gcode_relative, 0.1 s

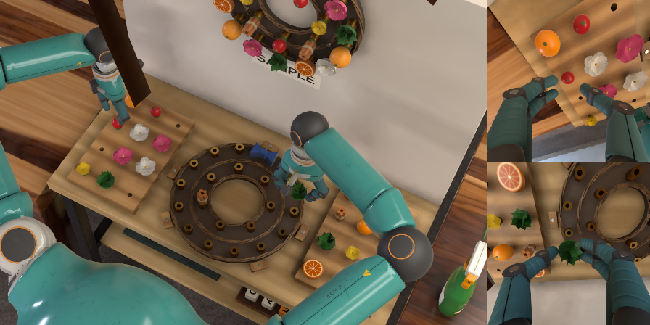R 512 -131 928, -1 1 -100, 0 100 1, 32, tips 0 -25 145, 12 24 146, -12 25 146. L 509 328 909, 0 0 -100, -50 -87 0, 33, tips 0 26 145, 12 -24 146, -12 -24 147. Base. Camera -285 -397 2428, 46 23 -86, 47 -88 2

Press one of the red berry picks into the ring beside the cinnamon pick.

T1 G91 G1 X-0.1 Y0.5 Z-0.5 A0.0 B0.0 C0.0 S17.0
T2 G91 G1 X-0.2 Y-0.1 Z-0.3 A0.0 B0.0 C0.0 S32.9
